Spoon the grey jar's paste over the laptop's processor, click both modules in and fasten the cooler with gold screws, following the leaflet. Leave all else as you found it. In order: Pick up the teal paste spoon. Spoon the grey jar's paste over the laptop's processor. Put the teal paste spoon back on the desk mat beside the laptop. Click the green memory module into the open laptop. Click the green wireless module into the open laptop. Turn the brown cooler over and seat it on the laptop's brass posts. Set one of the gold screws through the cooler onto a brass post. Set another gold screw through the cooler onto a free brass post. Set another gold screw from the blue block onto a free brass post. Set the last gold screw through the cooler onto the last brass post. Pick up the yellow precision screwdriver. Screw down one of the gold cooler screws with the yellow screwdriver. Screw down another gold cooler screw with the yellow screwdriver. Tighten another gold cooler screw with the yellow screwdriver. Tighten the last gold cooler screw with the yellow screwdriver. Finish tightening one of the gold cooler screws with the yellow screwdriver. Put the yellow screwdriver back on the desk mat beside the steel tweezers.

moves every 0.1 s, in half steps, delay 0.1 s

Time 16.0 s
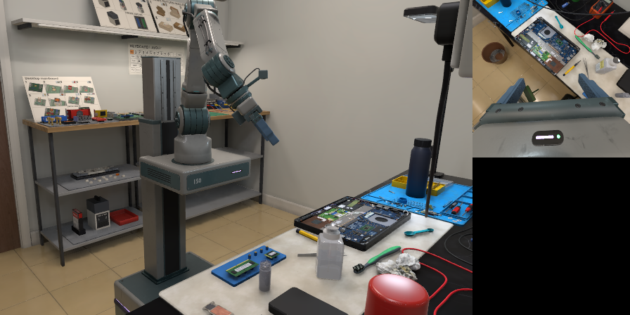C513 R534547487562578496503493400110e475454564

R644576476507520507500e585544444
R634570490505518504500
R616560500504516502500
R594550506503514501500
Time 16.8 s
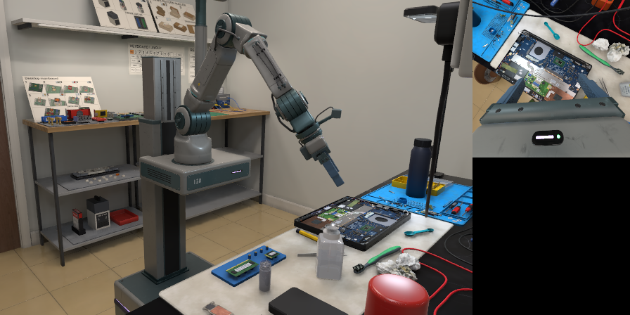C513 R576570484557582491484500401110e503468548

hold
hold
R530514494499496496500
R559530486500492490500
R583546479501490487500
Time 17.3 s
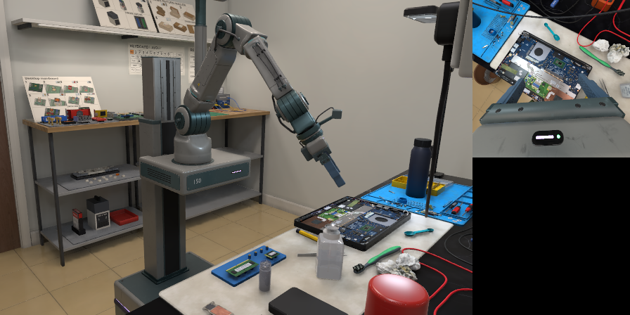C513 R578570484558581491485500401110e504470547

R592546478499488484460
R597548479499488484460
R598550476500488483460
R599550478499486481460
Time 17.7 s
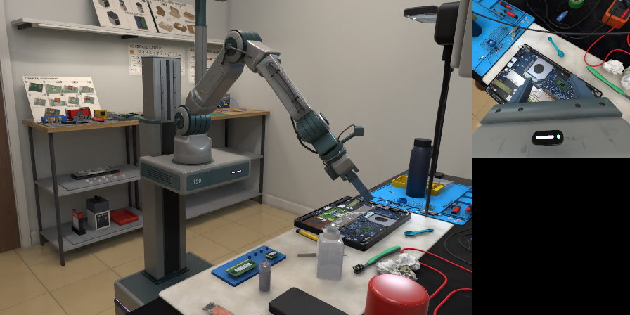C513 R596580480566575496493501400070e512483535

R595548479498488482471
R581540481499490484500
R563530486499492488500
R535514491
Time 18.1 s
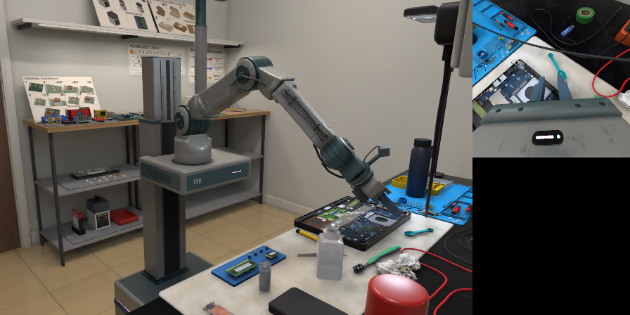C513 R616591475574567502502501400024e520503526

R513504498498498497500
hold
hold
R513510491500500500503
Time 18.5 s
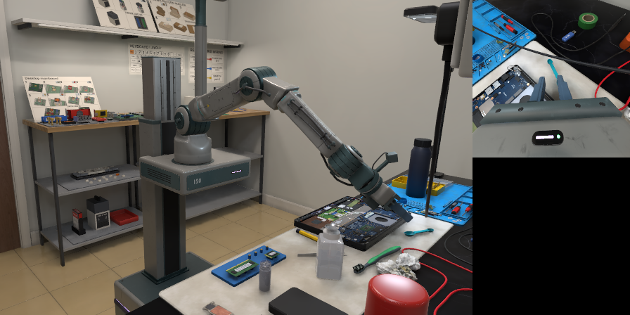C513 R620593474576565504505500400024e522508525

R526522485
R529530485
R525526487
R516522491
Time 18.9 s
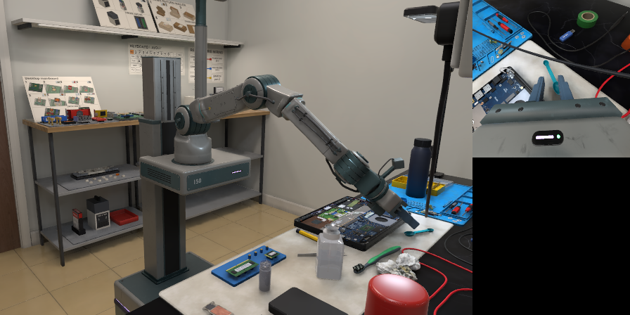C513 R624597472576565504505500400027e525515524

R508522494
R503512498
hold
R500500500
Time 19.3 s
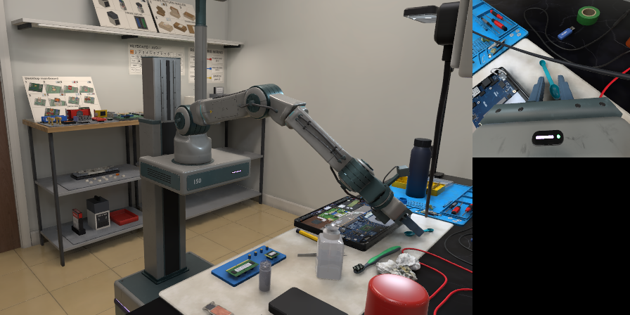C513 R627601471576565504505500400027e527521524

hold
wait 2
R500502500
R500504500
hold
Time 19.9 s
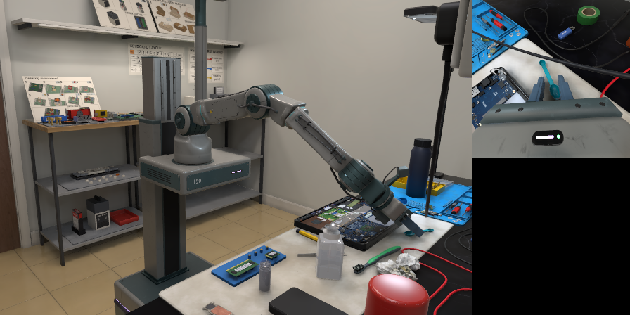C513 R627601471576565504505500400027e527521524

hold
hold
R500502500
R500504500
hold
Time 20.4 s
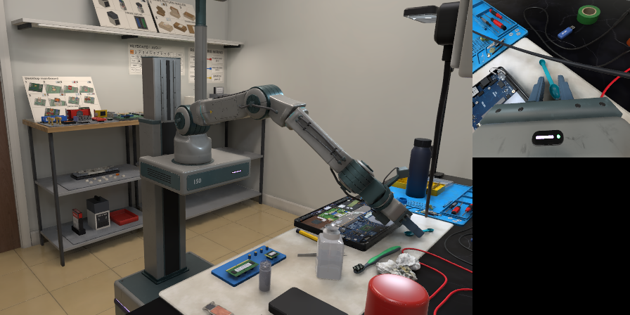C513 R627601471576565504505500400027e527521524

hold
hold
R500500500502500499473
hold
R498500501500500500500
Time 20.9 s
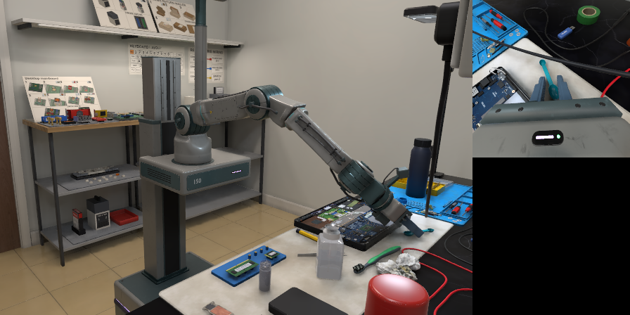C513 R627601471577564504504501400009e527521523

hold
hold
hold
R497482502
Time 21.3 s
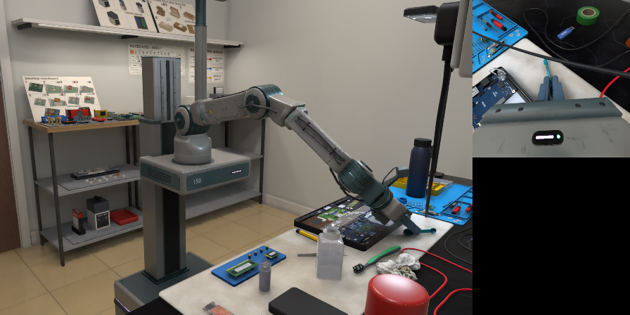C513 R627601471577564503504500400005e527521523

R489464502
R470452509
R447458515
R423466512
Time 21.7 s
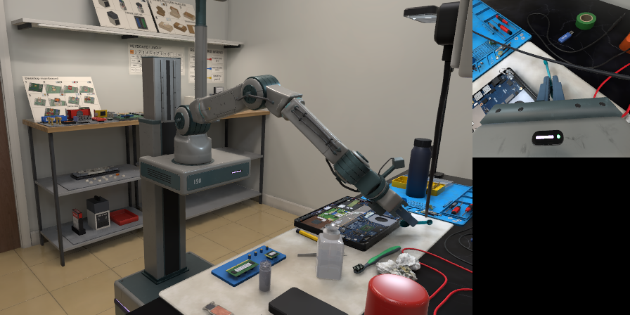C513 R622594472577564503504500400005e525514524

R406474501498498501500
R400486489
R399494477496498501500
R401502469
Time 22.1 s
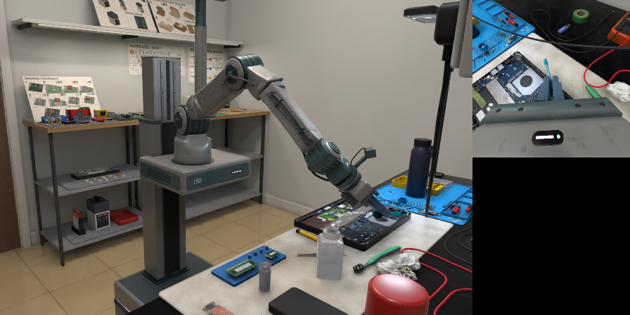C513 R603589471577564503505499400005e512500522

R401500469496498501500
R402500470496498501500
R402500470496500501500
R401502469496500501500
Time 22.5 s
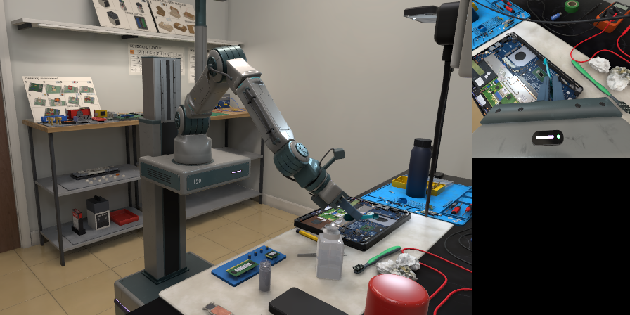C513 R582589465577564501505495400005e499494518

R401500469
R401500469496498501500e456490492
R402502470496498501500e457492493
R408506471496498501500e457498491
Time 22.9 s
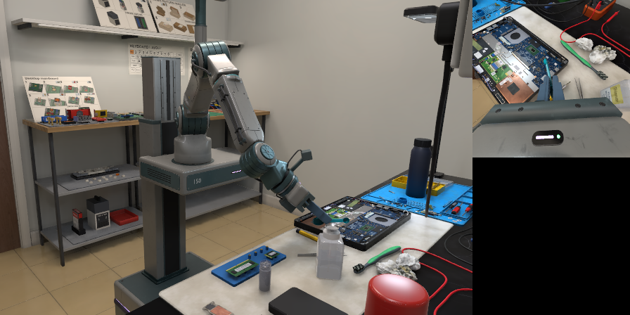C513 R561589458577564499506492401005e488491516

R413512472
R429524481497500499500
R445534487
R457540491
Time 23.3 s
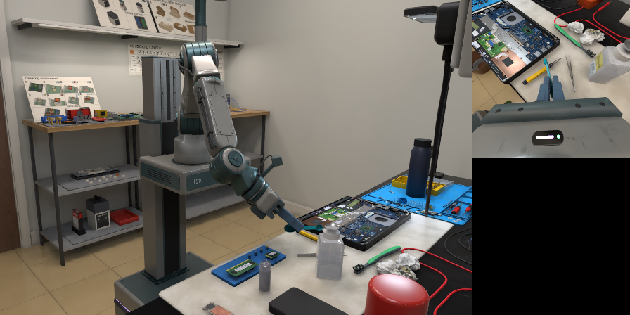C513 R544593454577564498506490401005e479492514

R467540494
R481526496
hold
R500500500
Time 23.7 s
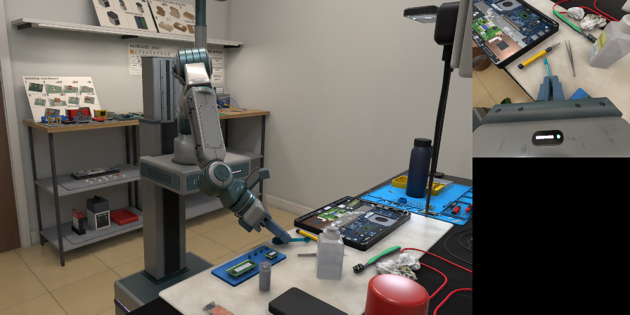C513 R539599452577564498506490401005e475497510

hold
hold
R500504500
R500510500500500500511
hold
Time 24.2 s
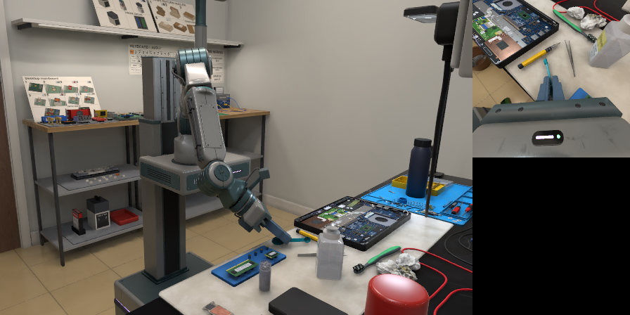C513 R539600452577564498506490401005e476497510

R500504500
hold
hold
hold
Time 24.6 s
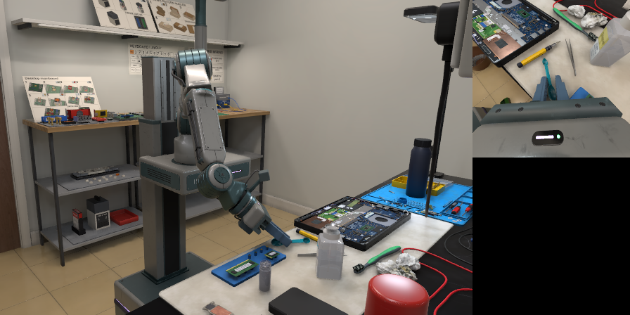C513 R539601452577564498506489401016e475498510

R500500500500500500516
hold
R500500500
hold
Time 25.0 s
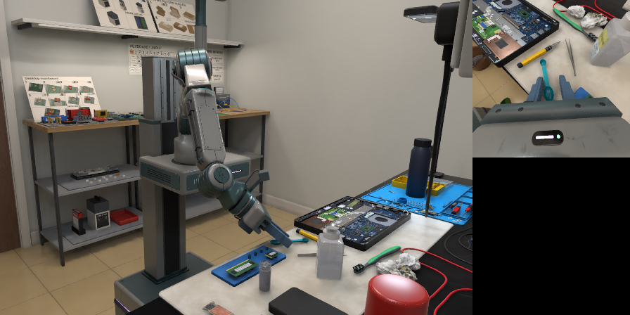C513 R539600452577564498506490401032e475498510

hold
R503480501499492503500
R505464504498482508500
R508464509497460517500
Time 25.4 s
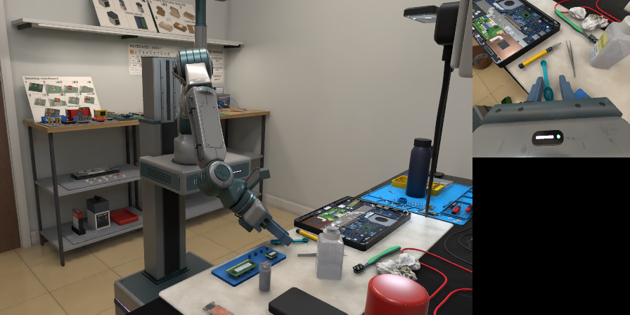C513 R539598452576565501510489401032e476497510

R509476513496438522492
R507486514495426528500
R503486515493424529500
R502486513493424529500
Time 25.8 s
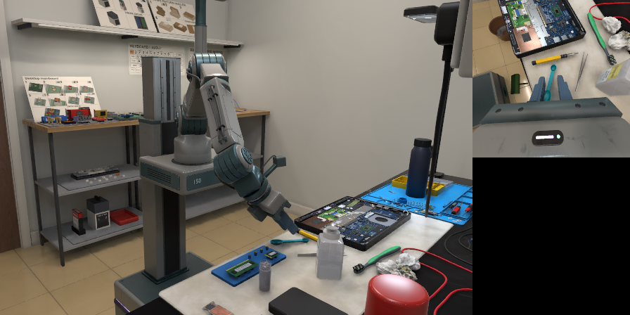C513 R540593455561575525547491412024e486499511

R501488512492426527500
R501492509483426521500
R503492508475426513500
R503494505471426508500
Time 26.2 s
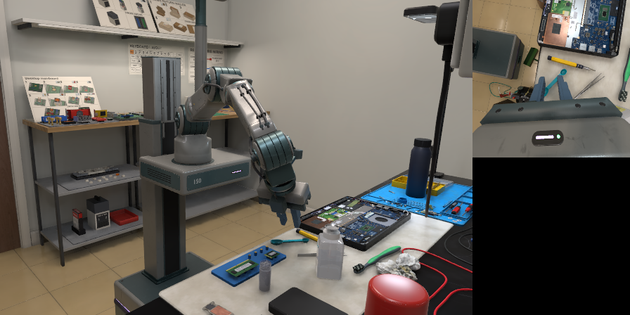C513 R540591457523588543590498456024e497509510

R505496504471426508500
R504500502471426508500
R504498499477426506500
R503498501497426509500
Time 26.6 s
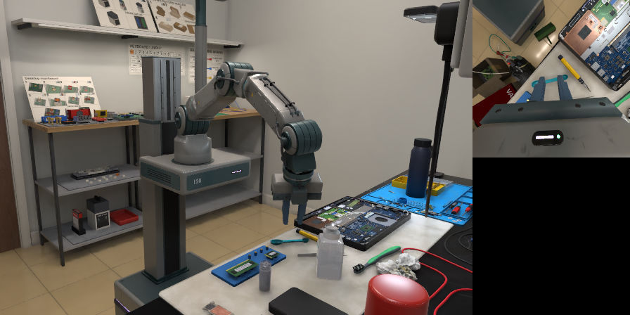C513 R541590458498596529599499510024e505505515

R504500502515426514500
R504504502524426517500
R503504501524426517500
R503504501521434517500
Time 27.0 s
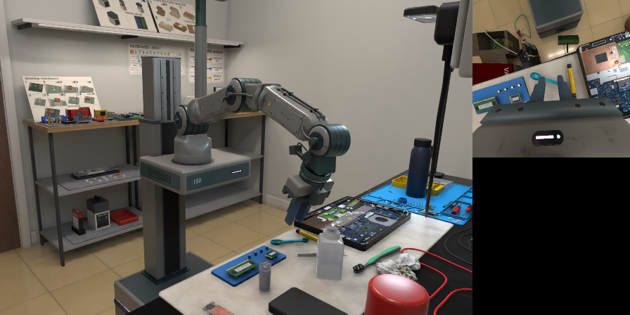C513 R541589458473591531580503560024e513516514

R503506501517442518500
R500506500514444520500e534618511
R501508502510444522500
R504508499508446522500e538512527
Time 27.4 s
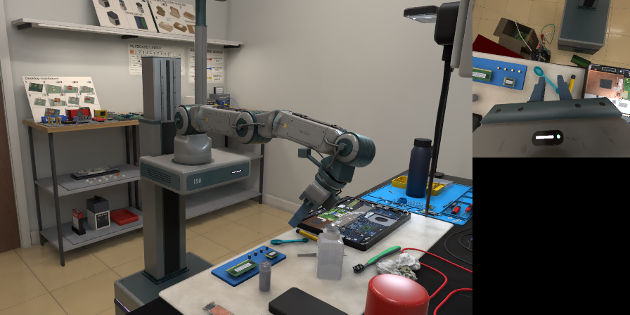C513 R542590457449583525546502589024e520539514

R505506497505442525500e546458542
R507508495505432528500
R509508496504434527500
R511506498503446522500
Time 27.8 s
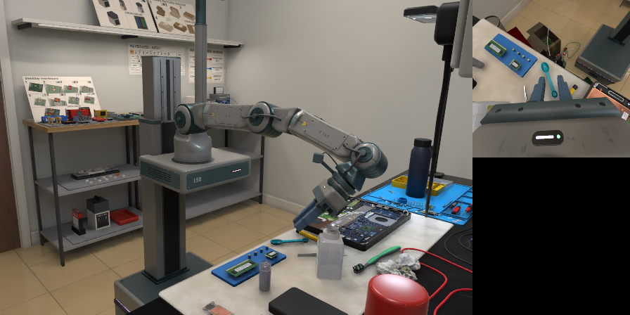C513 R543592457429570500502502600024e530534523

R506504498503464515500
hold
R502500499498496501500
hold
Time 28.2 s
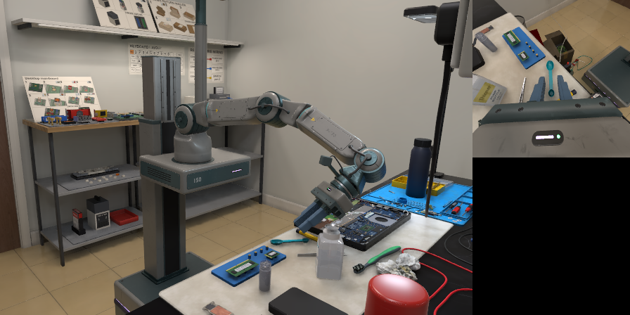C513 R544593456425564486481499598024e536528530

hold
R489512498
R475532493499502498500
R474540491
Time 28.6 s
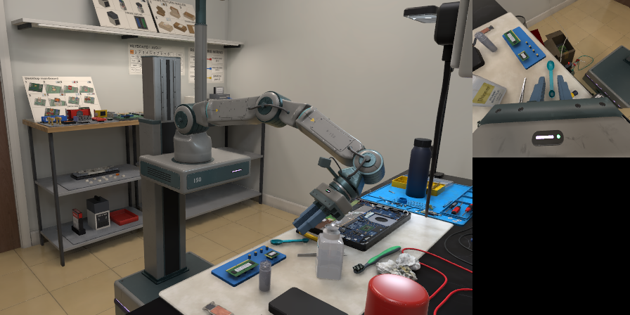C513 R543594456425564485480500598024e536527530

R484536494
R493522497
R497510499
hold
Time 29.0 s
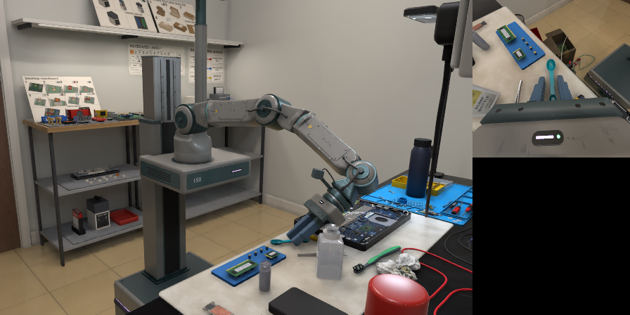C513 R540600454425564485481500598024e535529529

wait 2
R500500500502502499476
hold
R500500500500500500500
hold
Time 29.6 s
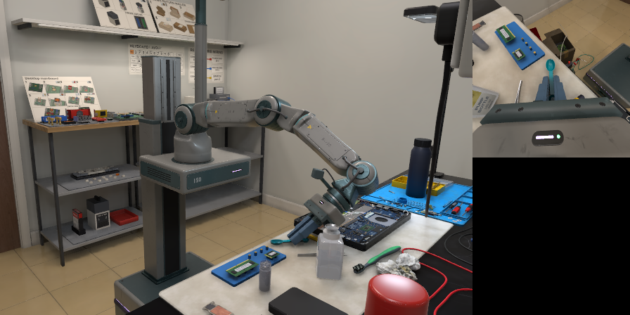C513 R540600454425564487482500598008e535530528

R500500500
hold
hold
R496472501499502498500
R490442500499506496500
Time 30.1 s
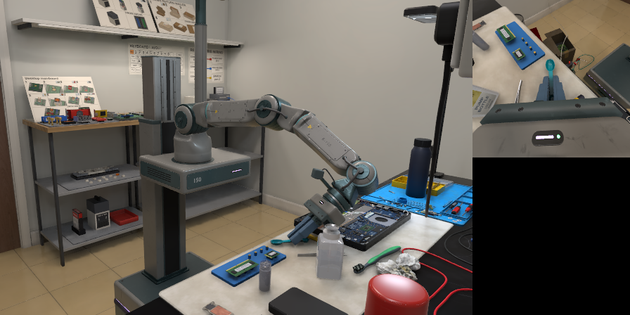C513 R540600455425564486482500598008e535530528

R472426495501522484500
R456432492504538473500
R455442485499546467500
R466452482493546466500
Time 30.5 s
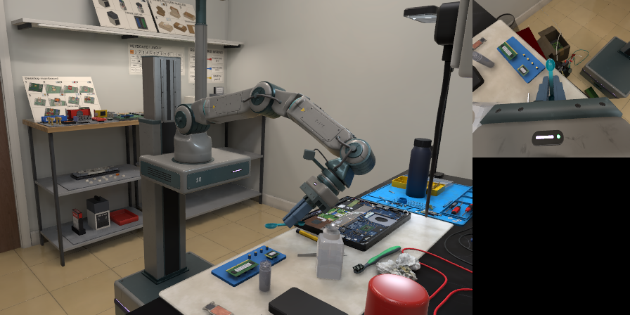C513 R535588454431572497496501600009e529518526

R473460478491546465500
R473460475489546464500
R474458469488548462500
R477460463487548463500
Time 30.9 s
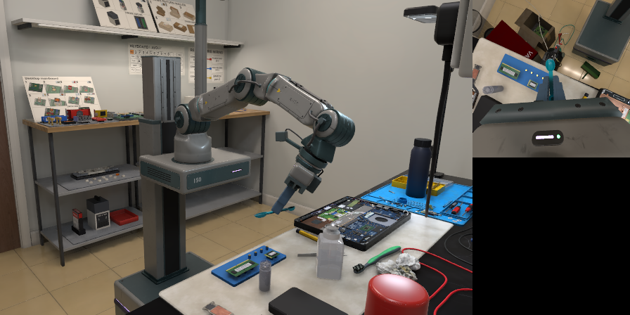C513 R528578449453587512530504595008e517509520

R480466453485546467500
R484470448481546469500
R486474444476546473500
R488478440471548476500
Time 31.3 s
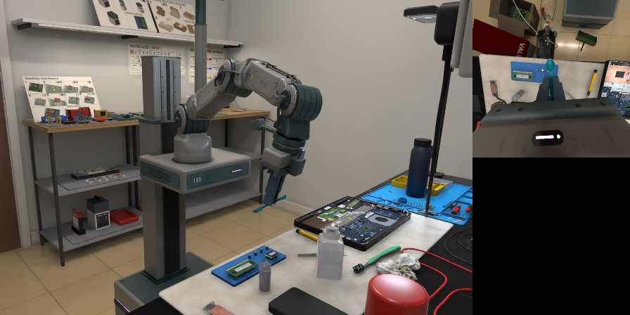C513 R524571440480597512562502579008e505504515

R490480436468548478500
R492484432468548478500
R492484432468546478500
R492486435469546480500
